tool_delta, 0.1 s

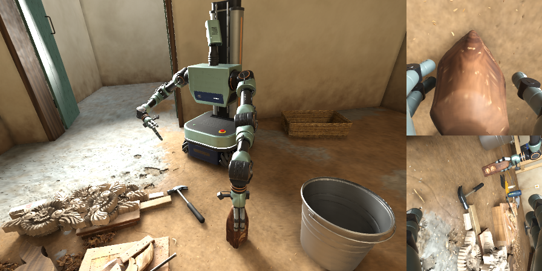R -332 548 1195, 61 39 -69, -2 -86 -51, 126, tips 0 -75 146, 12 74 147, -12 74 147. L 109 668 586, -1 100 0, 5 0 100, 94, tips 0 56 145, 12 -55 147, -12 -55 147. Camera 805, -2 44 90, 100 5 0

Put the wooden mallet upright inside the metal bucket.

R500500500 L498500500501511486501t500501500i500499500m500499500
